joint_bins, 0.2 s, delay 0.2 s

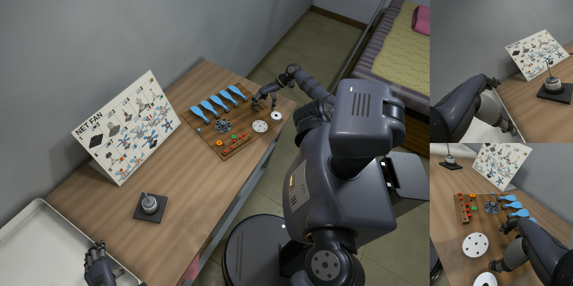R joints -50 33 68 92 97 -81 -46, 164 -589 92, 0 32 -95, 100 2 1, 73, tips 15 3 125, 24 90 125, 7 91 125, -10 40 66, -22 39 60. L joints 48 41 -46 64 120 -47 -56, 668 212 151, 16 -54 -82, -67 55 -50, 96, tips 15 12 123, 21 -106 124, 4 -106 125, -13 -107 122, -28 -104 102. Torso joints 723. Base. Camera 358 361 1088, 2 -57 -82, -99 -11 5

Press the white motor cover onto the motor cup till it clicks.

126 121 130 117 128 127 114 194 128 128 128 128 128 128 128 128 128 128 128 128 128 128 128 128 128 128 128 128 128 128 255 128 128 128 128 128 128 128 128 128 128 128 128 128 128 128 128 128 128 128
